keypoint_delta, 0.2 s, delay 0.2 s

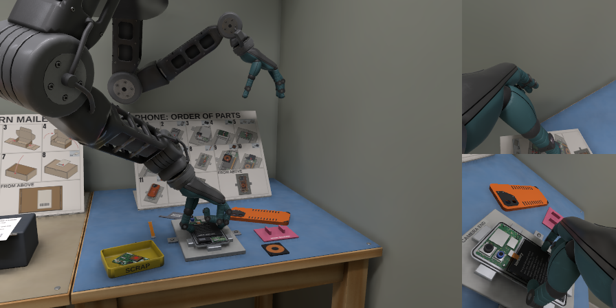R -54 343 796, -1 100 0, 96 1 29, 36, tips 15 11 113, 15 80 113, 7 43 70, -10 41 61. L 99 40 1106, 0 100 0, -95 0 -30, 96, tips 15 12 123, 21 -106 124, 4 -106 125, -13 -107 122. Base. Camera 368, 0 20 98, 100 -1 0

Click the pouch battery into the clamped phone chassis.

R499498499518500504484500494t501506499i501496500m500500500r500500500 L500499500 B500500500
